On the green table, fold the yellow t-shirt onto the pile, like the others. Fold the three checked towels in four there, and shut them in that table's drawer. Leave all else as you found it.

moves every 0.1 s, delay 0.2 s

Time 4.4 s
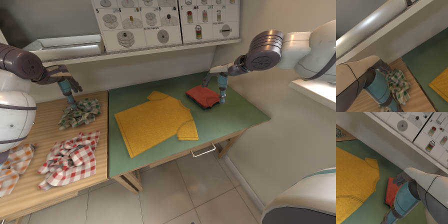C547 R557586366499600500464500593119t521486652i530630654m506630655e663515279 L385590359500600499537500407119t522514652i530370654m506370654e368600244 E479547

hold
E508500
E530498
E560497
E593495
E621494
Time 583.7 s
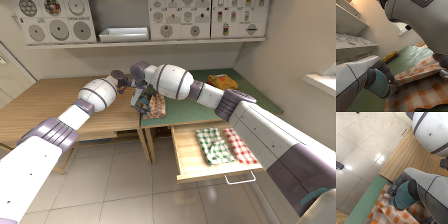C546 R468626376545589505412546490000t523550652i530569654m506568653e566578332 L471627415545589510413546480000t523449651i530428654m506430654e399587301 E491546

R498497500500500501500t499494501i500503500m500502500 L498497499500500501500t499507501i500496501m500498500
R498497500500500502500t500494500i500505500m500504500 L498497500t499506500i500495500m500496500
R498497500t500498500i500502500m500501500 L498497500500500501500t500501500i500500499m500499500
R498497500500500501500t500496500i500505500m500505500 L498497500500500501500t500503500i500497500m500496500
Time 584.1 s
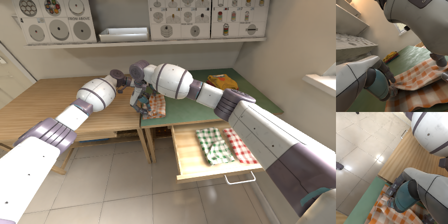C546 R467625376545589505411545490011t521542653i530573654m506574654e565578332 L471626414544589510413545480015t522460653i530424655m506425654e398587300 E491546

R498496500500500502500t500498500i500502500m500502500 L498496499500500502500t500501500i500499500m500499500
R499496500t500495500i500505500m500505500 L498496499t500504500i500495500m500495500
R500496500500500501500t500493500i500506500m500507500 L499496500499500502500t500507500i500493500m500493500
R499496500500500502500t500491500i500509500m500509500 L499497500t500508500i500492500m500492500
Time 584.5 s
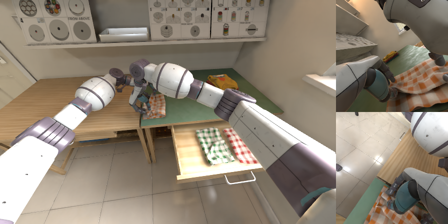C546 R466624376542590505410543490018t521539653i530577654m506577654e566578332 L470625414542590510412543480020t521462653i530422654m505422654e397586300 E491546

R499497500 L499497500500500502500
L499498500500500501500
hold
hold
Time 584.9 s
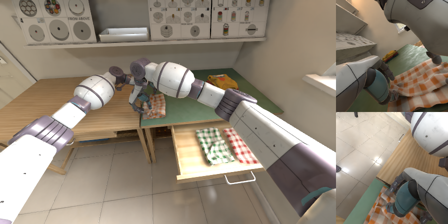C546 R465622376541591505409541490035t521530653i530586654m506586654e566578332 L469624414540591510411541480035t521470653i530414654m505414654e396584300 E491546

hold
R503494500499500504500t500499500i500501500m500501500 L501494500499500504500t500501500i500499500m500499500
R506487501498501508500t500498500 L503488499498501508500t500502500i500498500
R510484502499501511500 L505483499498501510500e498475509
R511485502499500512500 L506484498497501512500
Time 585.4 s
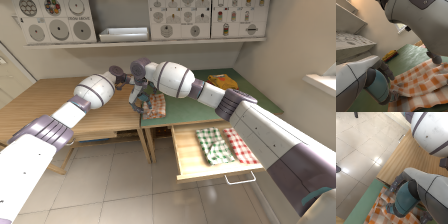C546 R466621375539592504409539489037t521530653i530587654m506587654e568578331 L469623414538592509410539480036t521470653i530414654m505413654e396583301 E491546

R513488502498500513500 L507486499496500514500
R514492503497500515500 L509492500496500515500
R517496504498500516500 L510495501497500515500
R518498503498500515500 L512496500497500515500
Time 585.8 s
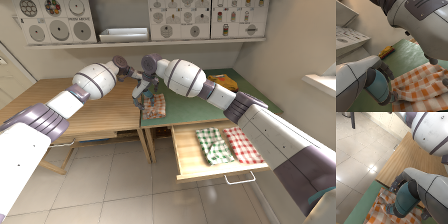C546 R469615376522598502403522489039t521528653i530587654m506588654e578581329 L471617414521598504405522479039t521472653i530412654m505413654e396572305 E491546

R518499503498500514500 L512497500497500514500
R517500503498500513500e525513486 L511498501497500512500
R516501503498500511500 L511500501498500511500
R514501502499500509500 L510500501498500510500
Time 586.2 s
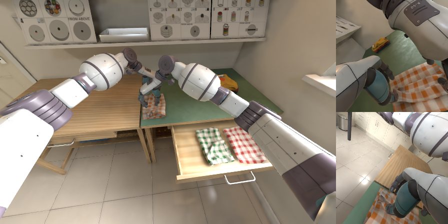C546 R475614377499600500401499489039t521528653i530587654m506588654e590588322 L474615414499600500402499479039t521472653i530412654m505413654e402564311 E491546

R508501501 L507499501
R502500500500500502500 L502500500
hold
hold
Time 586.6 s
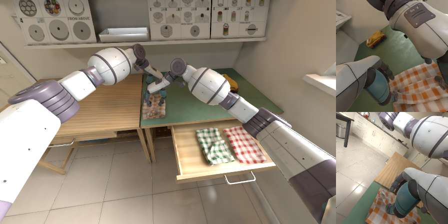C546 R480613378486599498402486489039t521528653i530587654m506588654e597592317 L477615414486599497403486479039t521472653i530412654m505413654e409559314 E491546

R507501502 L507501501500501501500e506495503
R514503504499500501500i500501500 L514502503i500501500
R518505504499500502500i499500500 L517504504499500502500
R518507504500500502500 L517507503
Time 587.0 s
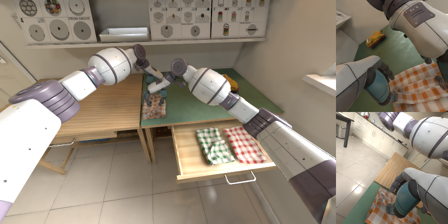C546 R481614378486599498402486489039t521528653i530587654m506588654e599592317 L479615414486599497403486479039t521472653i530412654m505413654e410558315 E491546

R516509504 L516509503500500502500
R514512504 L513511503
R511513503500500501500 L511512503
R508514503 L508513502
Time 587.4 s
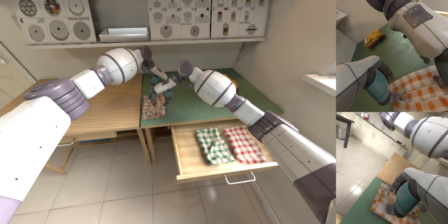C546 R489617380483599498402483489039t521528653i529588654m506588654e603594314 L485618415484599496404483479039t521472653i530413654m505413654e417558317 E491546

R506515502 L505514501
R504513502 L502513501
R502507501 L502508501
R500502500
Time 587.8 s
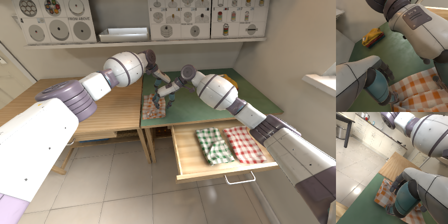C546 R492623381482598498402482489039t521528653i529588654m506588654e604596311 L489624416483598496404483479039t521472653i530413654m505413654e422561318 E491546

hold
hold
R497497499t500499500i501501500m500501500 L497497499500500501500t500501500i500498500m500498500
R495494499499500502500t500498500i501502500m500503500 L495495499499500503500t500502500
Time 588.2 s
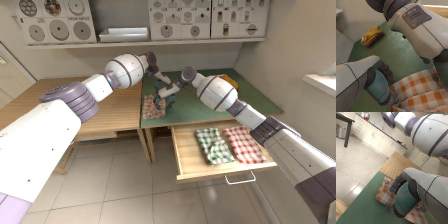C546 R493624382483598498402482489039t521528653i529588654m506588654e605597311 L490626416483599496404483479039t521472653i530413654m505413654e423562318 E491546

R494493498499500503500i500503500 L494494500499500503500t500503500i500497500m500497500
R494495498500500503500 L494496500499499503500t500502500m500499500
R493495498500500503500t501497500i500503500m500502500 L494497499499499503500t501503500i500497500m500497500
R493495498500500503500 L494496499499500503500t501501500i500499500m500499500
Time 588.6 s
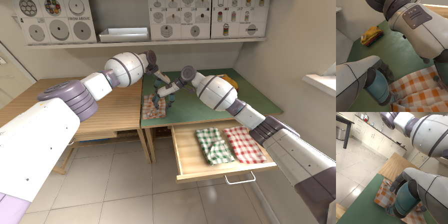C546 R491622381480598497403480489043t521527653i530589654m505590654e604597311 L488624416480598496404480480042t521473653i530411654m505411654e423560318 E491546

R493496498499500503500t500496500i500503500m500503500 L493496499500500503500t500503500i500497500m500496500e497493501
R493497498499500503500t500498500i500501500m500502500 L493497499500500503500t500501500i500499500m500499500e497492501
R492498498500500503500t500496500i500503500m500504500 L493498499499500503500t500504500i500496500m500496500
R492499497500500503500t500498500i500501500m500502500 L492499499499500503500t500502500i500499500m500499500
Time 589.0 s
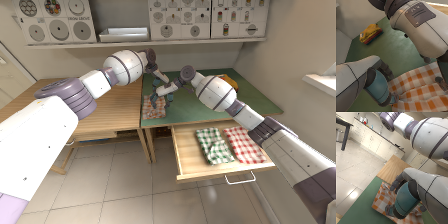C546 R488620380476597497404476489048t521524653i530592654m505592654e603598311 L485622416476597495405475479047t521476653i530408654m505408655e422558318 E491546

R492500497499500504500t500496500i500504500m500504500 L492500499499500504500t500505500i500496500m500496500
R492501498499500504500t500499500i500502500m500501500 L492501499499500504500t500501500i500499500m500499500
R491504498500500505500t500496500i500505500m500504500e499506497 L493504499499500504500t500504500i500496500m501496500
R490507497500500505500t500499500i500501500m500501500 L492506499499500505500t500501500i500499500m501499500
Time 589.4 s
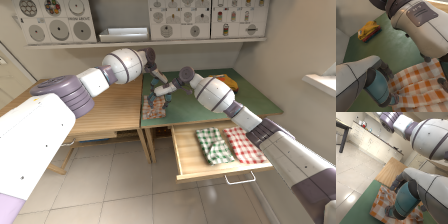C546 R485620379472596496405472489053t521521653i530594654m505595654e601601310 L482622415472596494406471479052t521478653i530406654m505405655e421556318 E491546

R490508497499500505500t500495500i500504500m500504500 L492507499499500505500t500504500i500496500m500496500
R489508497499500504500t500499500i500501500m500501500 L492506499499500504500t500501500i500499500m500499500
R488506497500501503500t500496500i500504500m500504500 L490505498499500503500t500504500i500496500m500496500
R488505497500500503500 L489504498499500503500t500504500i500496500m500497500
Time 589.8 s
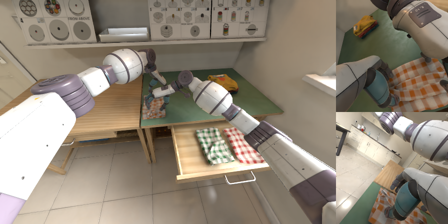C546 R480622378465593495407464490060t521518653i530598654m505598655e600604309 L477624415465593492409464480059t521481653i530403654m506402655e422556319 E491546

R488503497500500502500 L487502498
R486502497 L487501498500500501500
R485501497500500501500 L485501498500500501500
R485501497t501499500 L485500498
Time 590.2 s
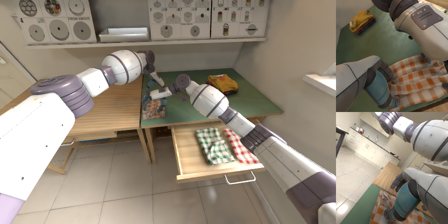C546 R475624377461592495409461490067t521514653i530602654m505602654e597607308 L473625414461592491410460480067t521486653i530398654m506398655e420556318 E491546

R487500498 L486499498e489496497
R486499498 L486498498
R486497498 L487497499
R487496498 L487496499
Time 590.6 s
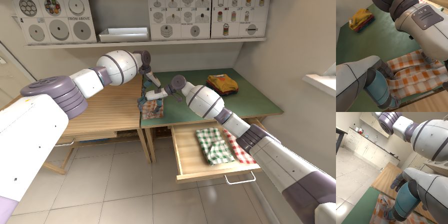C546 R468624376460592495409460490068t521514653i530602654m505602654e593608309 L466625413460591491411459480068t521486653i530398654m506398655e416556317 E491546

R487496498 L487496498
R487497498 L487496498
R488497498 L487497498
R489496499 L487497499
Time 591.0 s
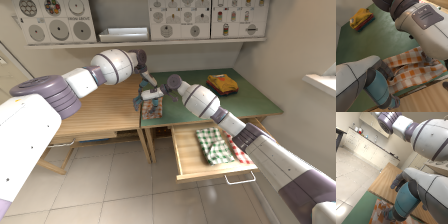C546 R462623375460592495409460490068t521513653i530602654m505602654e589608311 L460624412460591491411459480068t521486653i530398654m506398655e411555316 E491546

R489497499 L489497499
R489497498 L490497499
R490498498e496498503 L490498499
R490498499e496497503 L489498499
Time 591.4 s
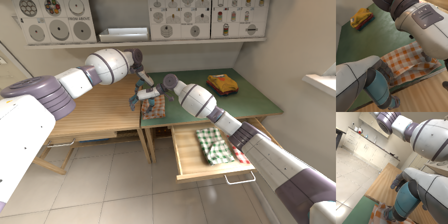C546 R457622374460592495409460490068t522513653i530602654m505602654e585608312 L455622412460591491411459480068t521486653i530398654m506398655e407555314 E491546

R491498499 L490498499
R491498499 L491498499
R492499498 L491499498
R492499498 L491499498
